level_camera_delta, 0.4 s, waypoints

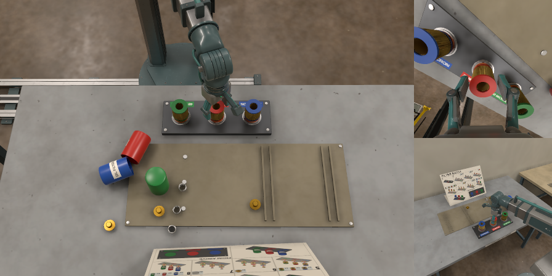R 7 1098 606, 0 100 0, -77 0 -64, 60. Base. Camera 1167, -2 91 42, 100 2 0

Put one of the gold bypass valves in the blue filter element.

R501445497500500500500
